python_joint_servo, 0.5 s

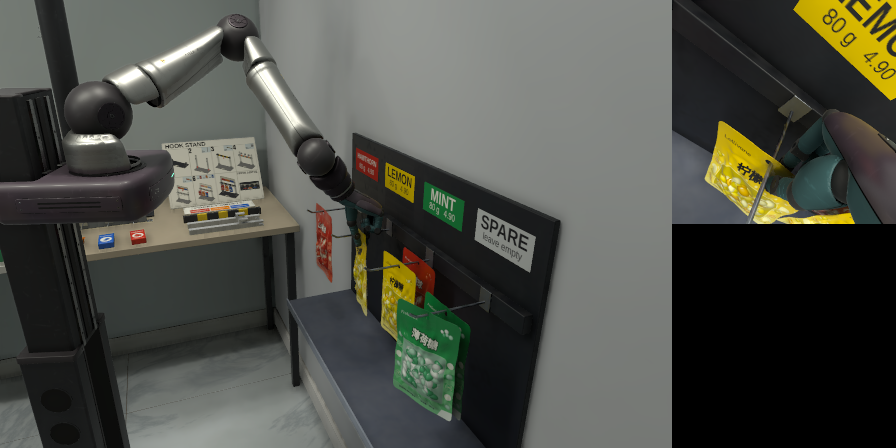R joints -42 68 -53 107 -55 -47 78, 572 57 1091, 0 1 -100, 96 28 0, 0, tips 18 38 126, 16 54 126, 7 44 70, -10 41 62, -21 40 57. Torso joints 978. Camera 438 -947 1522, 7 93 -36, 100 -8 0
arm.servo_j([-0.735, 1.184, -0.922, 1.865, -0.960, -0.819, 1.354])
arm.gripper.move(0.000)
arm.move_thumb(0.018, 0.038, 0.126)
arm.move_index(0.016, 0.054, 0.126)
arm.move_middle(0.007, 0.044, 0.070)
arm.move_ring(-0.010, 0.041, 0.062)
arm.move_little(-0.021, 0.040, 0.057)
torso.move(0.978)

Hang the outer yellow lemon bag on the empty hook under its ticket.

arm.servo_j([-0.723, 1.200, -0.923, 1.864, -0.950, -0.865, 1.287])
arm.move_thumb(0.015, 0.045, 0.124)
arm.move_index(0.017, 0.048, 0.124)
arm.move_middle(0.006, 0.044, 0.071)
arm.move_ring(-0.010, 0.040, 0.063)
